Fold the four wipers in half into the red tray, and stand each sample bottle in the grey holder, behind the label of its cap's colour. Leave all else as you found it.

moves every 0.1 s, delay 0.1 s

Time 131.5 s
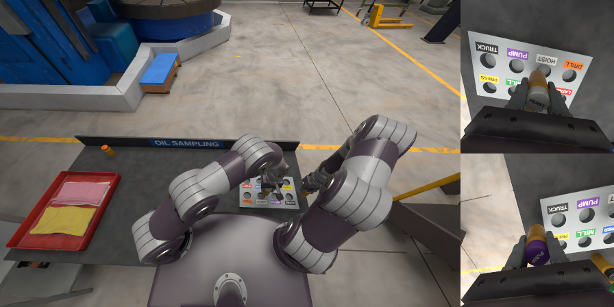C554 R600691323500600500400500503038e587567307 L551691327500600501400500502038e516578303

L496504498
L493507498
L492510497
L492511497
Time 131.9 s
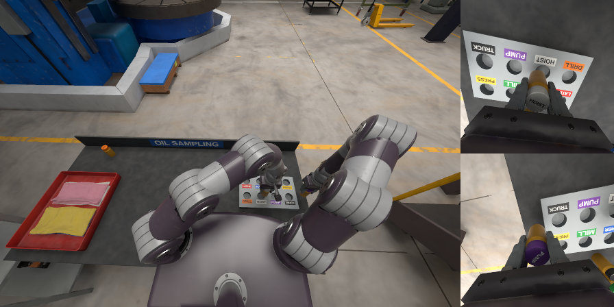C554 R600691323500600500400500503038e587567307 L548695326500600501400500502038e516580303

L492511497
L494509498
L495505498
L497502499500499500500
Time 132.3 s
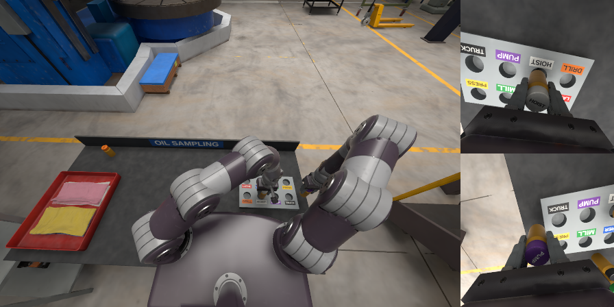C554 R600691323500600500400500503038e587567307 L546699326500600501400500502038e516582304

hold
L499499499500500500500
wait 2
L499500499
L499503499
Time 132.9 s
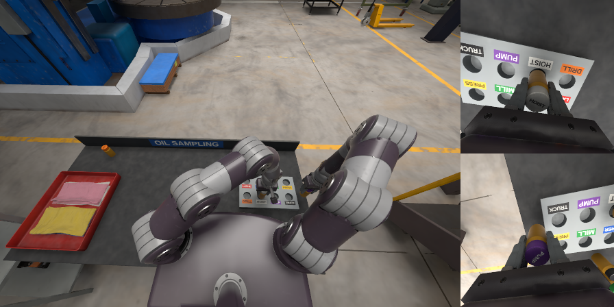C554 R600691323500600500400500503038e587567307 L546699326500600500400500501038e516583304

L499504499
L499504499
L499504499
L499504499
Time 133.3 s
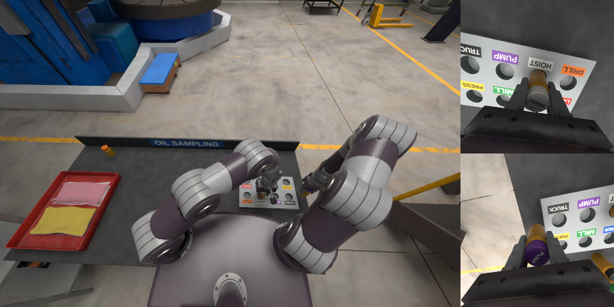C554 R600691323500600500400500503038e587567307 L546702326500600500400500501038e517585305

L499504499
L499504499
L498504499
L498504499
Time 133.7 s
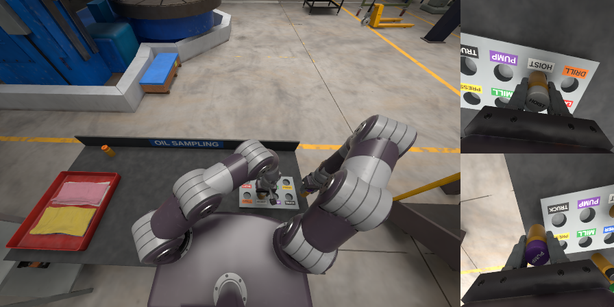C554 R600691323500600500400500503038e587567307 L546704325500600500400500501038e517586305

L499504499
L499504499
L499504499
L499504499
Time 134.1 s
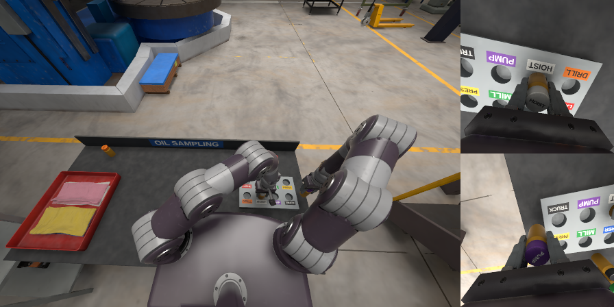C554 R600691323500600500400500503038e587567307 L546706325500600500400500501038e518588305

L499504499
L499499499
hold
hold
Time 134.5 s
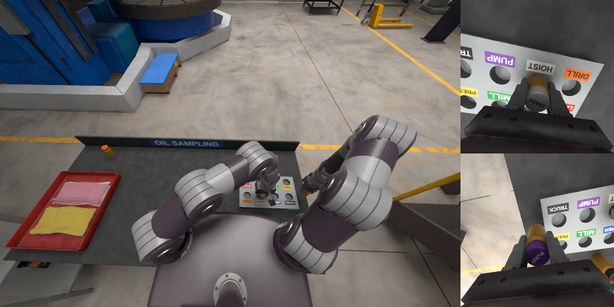C554 R600691323500600500400500503038e587567307 L546707325500600500400500501038e518589306

hold
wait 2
L499499499500500500516
hold
hold
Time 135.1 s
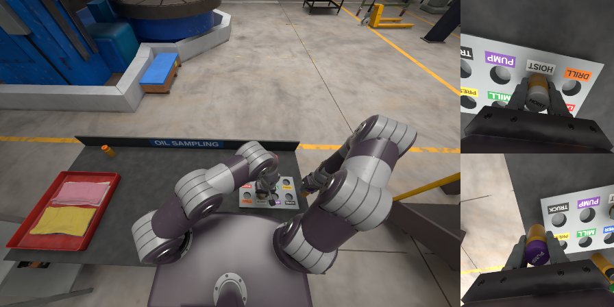C554 R600691323500600500400500503038e587567307 L546707325500600500400500501054e518589305

hold
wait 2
L499492500
R499499499500499500500 L499483500
L499474499
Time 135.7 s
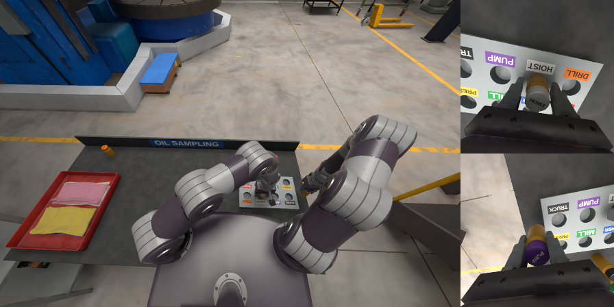C554 R600691323500600500400500502038e587567307 L546705326500600500400500501054e517586305

R498498499 L498470499
R497498499 L496469501
R495499499 L492473504
R491499499 L485481508
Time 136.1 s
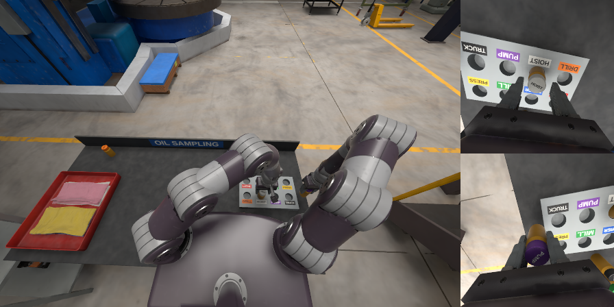C554 R600691323500600499400500502038e587567308 L545692326500600501400500501054e513576304

R487499500 L478488511
R484500500 L472492515
R482500499 L467494518
R481500499 L464495519
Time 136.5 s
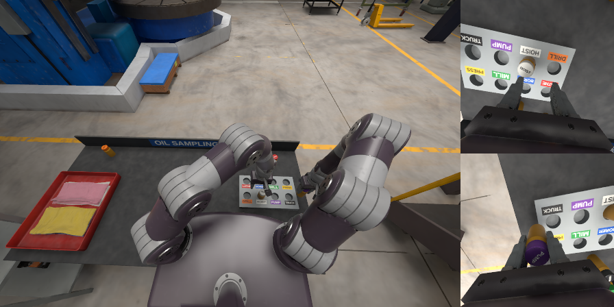C554 R593691323500600499400500502038e583566309 L533687333500600500400500501054e506571308

R480500499 L464496520500500500500
R481500499 L465497521
R483500500 L467498520
R483501499 L470499520
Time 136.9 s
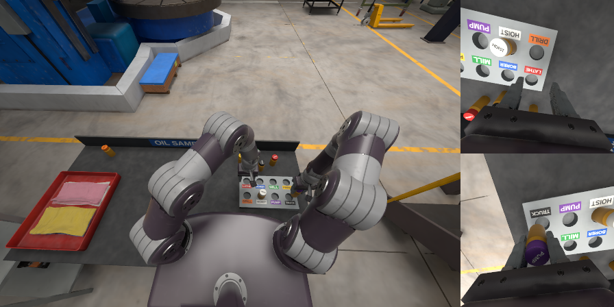C554 R586692323500600499400500502038e579566311 L518686342501600500400501501054e497569314

R483501499 L471500520
R483500499 L471500521
R483501498 L472499521
R483501499 L472499522
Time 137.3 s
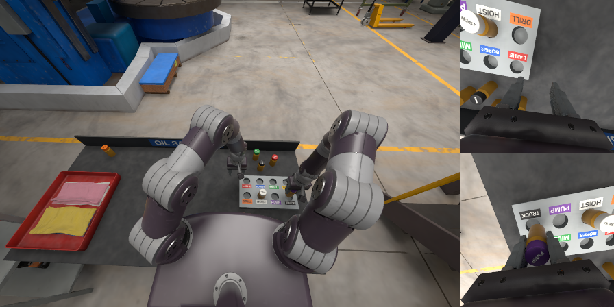C554 R579693323500600499400500502038e574567312 L506686351501600500400501501054e489569320

R483501499 L472499522
R484501499 L472500522
R486501499 L473500522
R487502499 L473499522
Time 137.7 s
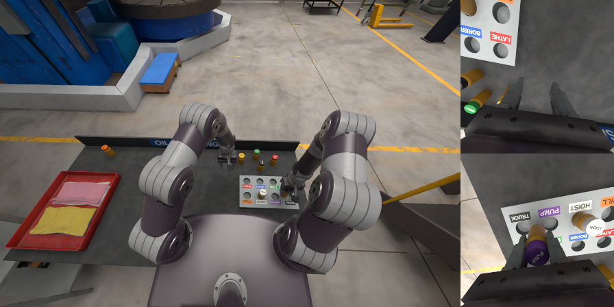C554 R573693323500600499400500502038e569567313 L496686359500600500400500501054e481571325

R488502498 L474499523
R490502499 L474500522
R492502499 L473500523
R492503499 L473500523
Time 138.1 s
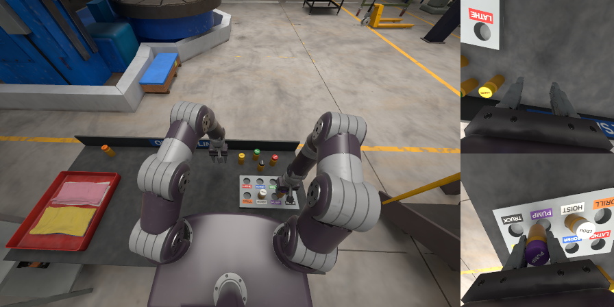C554 R569695323500600499400500502038e565569313 L484686370500600500400500501054e473574330

R493504499 L474501522
R494505498 L474502523
R495505499 L475502523
R495504499 L476503521
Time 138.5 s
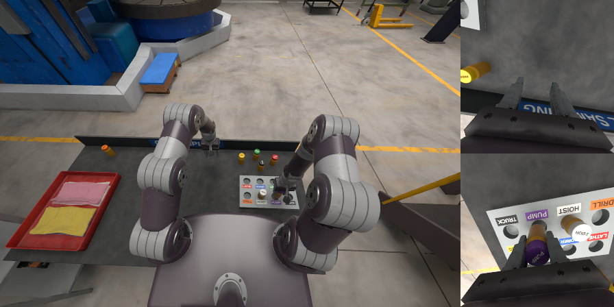C554 R566697323500600499400500502038e563571313 L473687380500600500400500501054e466579334

R496504499 L478503519
R498504499 L482502516
R499503498 L487501512
L493501506
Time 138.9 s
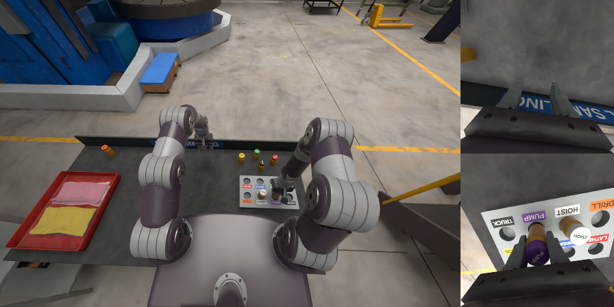C554 R565699323500600499400500502038e563573313 L464689388500600500400500501054e461584337

hold
hold
hold
hold
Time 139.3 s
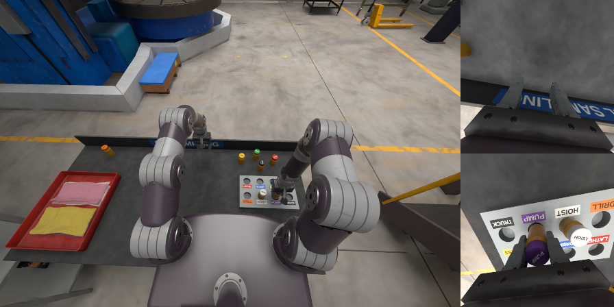C554 R565699323500600499400500502038e563573313 L463689389500600500400500501054e461585338

hold
R501500499
R502501499
R501502499
R500503499
R500503499
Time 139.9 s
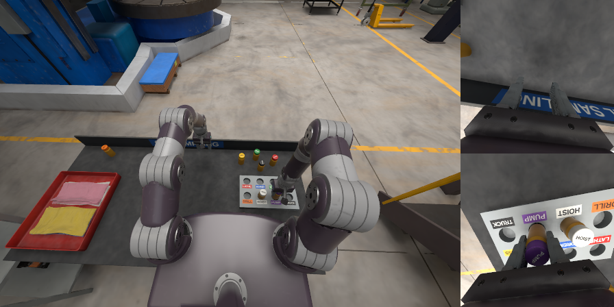C554 R566700323500600499400500502038e563574313 L463689389500600500400500501054e461585338

R500503499
R500504499
R500504499
R500504499
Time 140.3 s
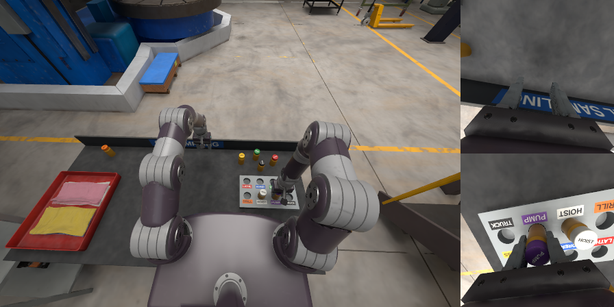C554 R566703323500600499400500502038e563576313 L463689389500600500400500501054e461585338

R500504499
R499504498
R499504499
R500504499
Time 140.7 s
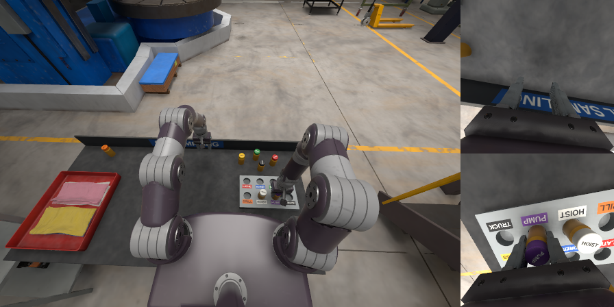C554 R566705323500600499400500502038e563579313 L463689389500600500400500501054e461585338

R500504499
R500503499
R500503499
R500504499
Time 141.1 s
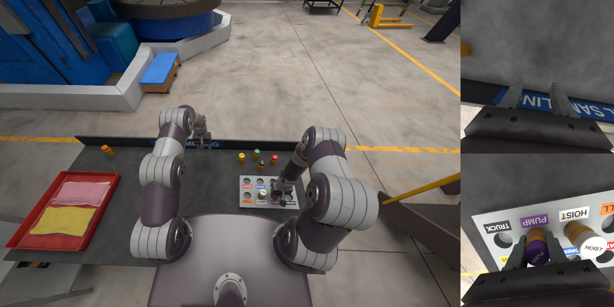C554 R566707323500600499400500502038e563581313 L463689389500600500400500501054e461585338

R500504499
R500499499
hold
hold
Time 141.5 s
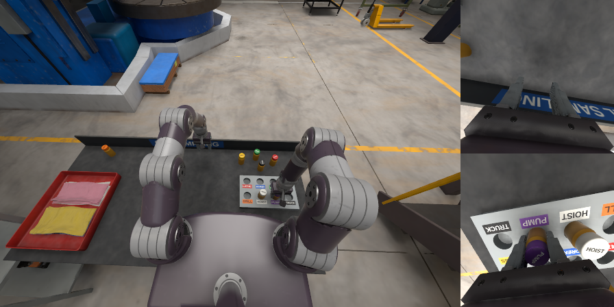C554 R566707323500600500400500502038e563581313 L463689389500600500400500501054e461585338

hold
hold
hold
R499499499500500500524
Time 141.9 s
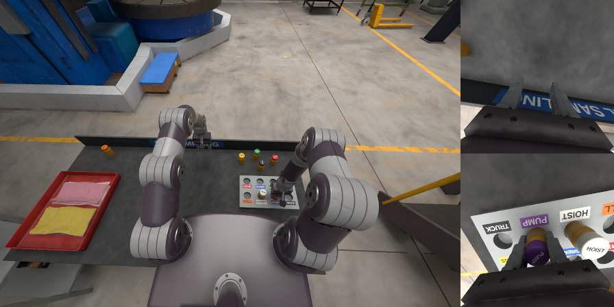C554 R566707323500600499400500502038e563581313 L463689389500600500400500501054e461585338

hold
hold
hold
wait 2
R500492499
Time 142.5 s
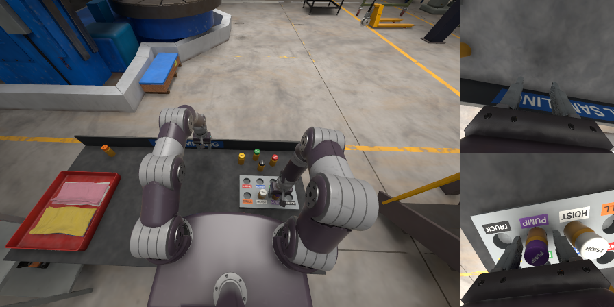C554 R566707323500600499400500502062e563581313 L463689389500600500400500501054e461585338

R501484499
R501477500500499501500
R500472501
R498470506
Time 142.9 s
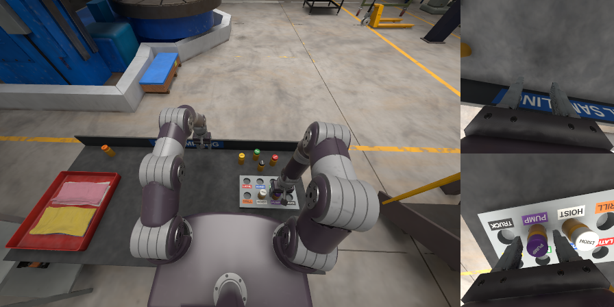C554 R566699323500600499400500501062e564571315 L463689389500600500400500501054e461585338

R496471511
R494480517
R492490522
R491495529
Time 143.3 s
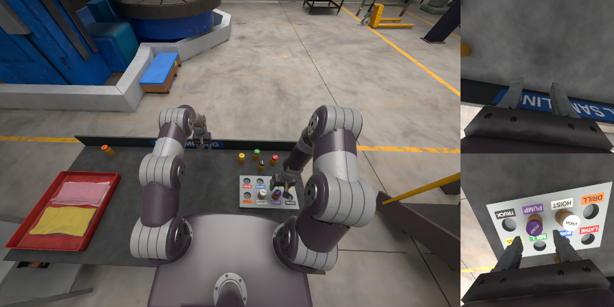C554 R564689330500600499400500501062e561564315 L463689389500600500400500501054e461585338

R489496534
R488496535
R488497535
R489499534
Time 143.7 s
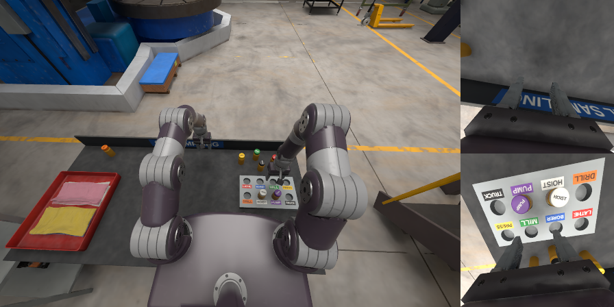C554 R560688343500600499400500501062e557566319 L463689389500600500400500501054e461585337

R490500532
R490501531
R490503530
R490504529
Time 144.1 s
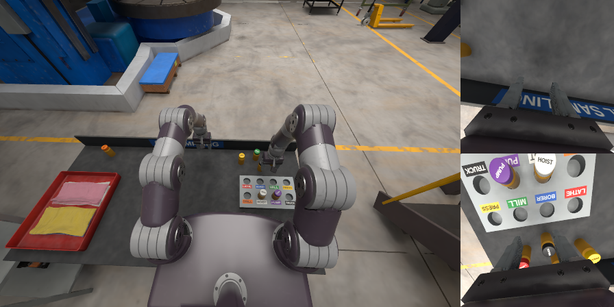C554 R555689360500600498400500501062e553572324 L463689389500600500400500501054e461585337

R492504527
R493504521
R495503516
R497501508
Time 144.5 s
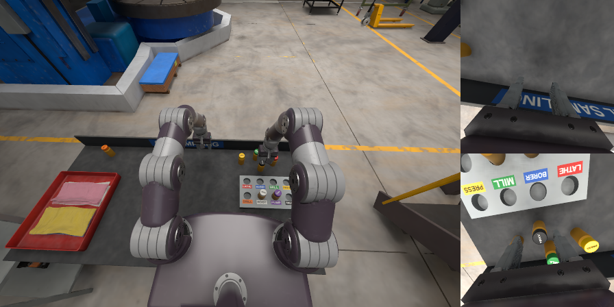C554 R552691369500600498400500501062e551578328 L463689389500600500400500501054e461585337

R499500501
hold
hold
hold
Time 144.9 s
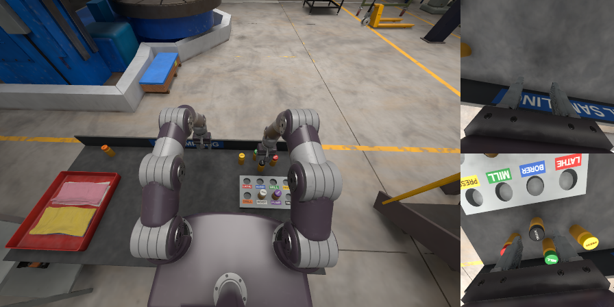C554 R551691370500600499400500501062e551578329 L463689389500600500400500501054e461585337

hold
R501499499
hold
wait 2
R501504500
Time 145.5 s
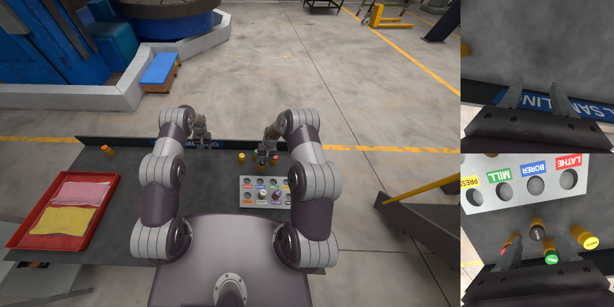C554 R551691370500600499400500501062e551578329 L463689389500600500400500501054e461585337

R501509500
R501514500500501499500
R501517500
R501519500
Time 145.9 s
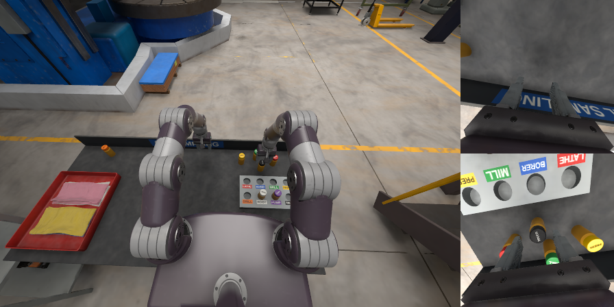C554 R552696371500600499400500502062e551583331 L463689389500600500400500501054e461585337

R501519499
R500520498
R500519499
R500515500
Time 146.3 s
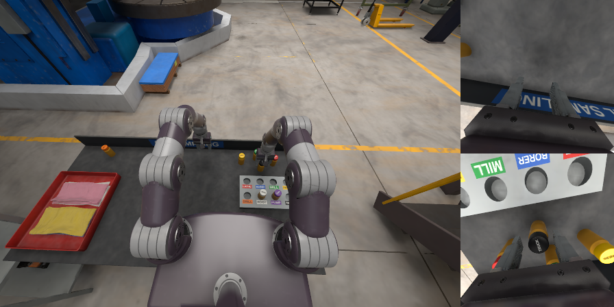C554 R552706371500600499400500502062e551590333 L463689389500600500400500501054e461585337

R500510499
R500505499
hold
R500499499
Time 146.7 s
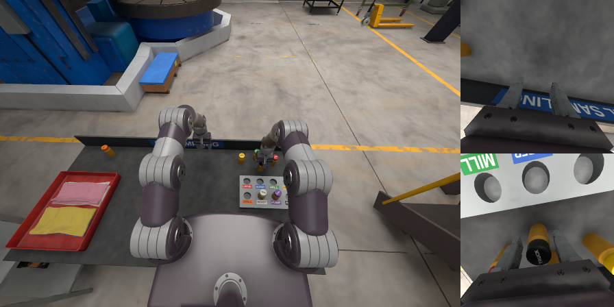C554 R552709371500600499400500502062e551593334 L463689389500600500400500501054e461585337

hold
R500499499500500500495
hold
hold
R500499499500500500495
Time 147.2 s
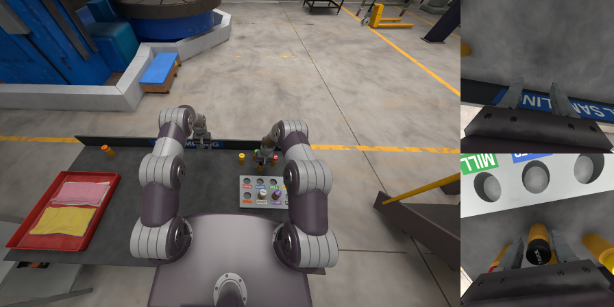C554 R552709371500600499400500502057e551593334 L463689389500600500400500501054e461585337

hold
R500499499501500500495
hold
R500499499500500500495
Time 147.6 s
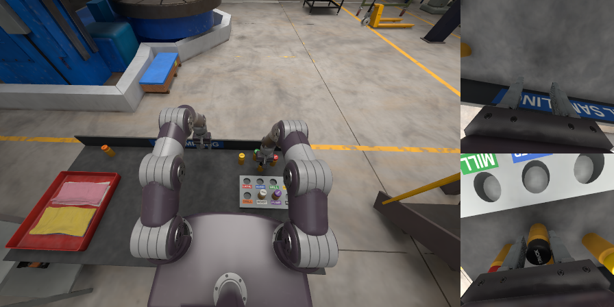C554 R552709371500600499400500502047e551593334 L463689389500600500400500501054e461585337

hold
R500499499500500500495
hold
R500499499500500500495
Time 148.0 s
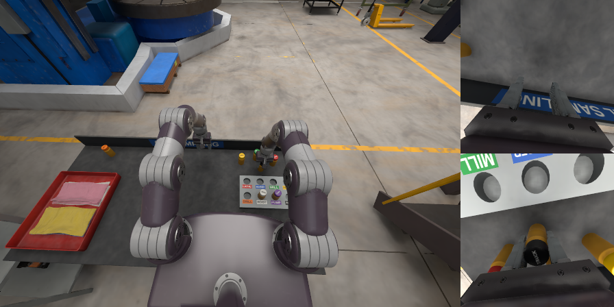C554 R552709371500600499400500502039e552593334 L463689389500600500400500501054e461585337

hold
R500499499500500500495
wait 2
R500492499
R500484499
